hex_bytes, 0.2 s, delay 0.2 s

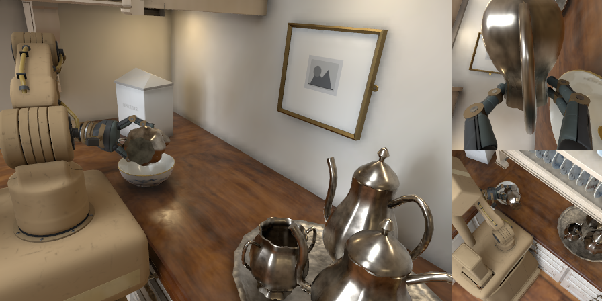R -176 292 693, 100 7 -4, -8 97 -22, 58, tips 0 -37 122, 10 36 123, -10 34 123. Camera 1341, 2 41 91, 100 -6 0

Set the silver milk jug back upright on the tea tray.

89477590380A84AB04985800800800800800800800800800
